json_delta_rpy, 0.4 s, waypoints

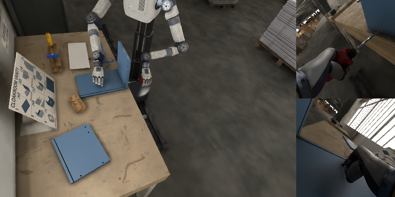R 709 47 875, 38 27 -88, 73 50 47, 0, tips 21 44 80, 19 47 124, 6 44 74, -10 40 66, -22 39 60. L 463 278 813, 15 1 -99, -76 -64 -13, 2, tips 15 -36 121, 21 -59 123, 4 -47 121, -13 -54 122, -28 -60 109. Base. Camera 1463 598 1888, -63 -15 -76, -42 89 16

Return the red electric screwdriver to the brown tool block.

{"right": {"position": {"x": -2.0, "y": -1.3, "z": -15.1}, "rotation": {"roll": -1.4, "pitch": 1.3, "yaw": -0.3}, "thumb": {"thumb_x": 0.5, "thumb_y": 1.1, "thumb_z": 0.8}, "index": {"index_x": 0.1, "index_y": -12.4, "index_z": -5.2}, "middle": {"middle_x": 0.0, "middle_y": 0.0, "middle_z": -0.1}, "ring": {"ring_x": 0.0, "ring_y": 0.0, "ring_z": -0.1}, "little": {"little_x": 0.1, "little_y": -0.1, "little_z": 0.5}}, "left": {"position": {"x": -16.6, "y": -11.0, "z": -0.8}, "rotation": {"roll": 0.0, "pitch": 0.3, "yaw": 0.0}, "grip": 0.00, "thumb": {"thumb_x": 0.5, "thumb_y": -25.3, "thumb_z": -10.2}, "index": {"index_x": -0.8, "index_y": 11.8, "index_z": -3.8}, "middle": {"middle_x": 0.0, "middle_y": 0.1, "middle_z": -0.1}, "ring": {"ring_x": 0.0, "ring_y": -0.1, "ring_z": 0.0}, "little": {"little_x": 1.0, "little_y": 1.0, "little_z": 0.0}}}
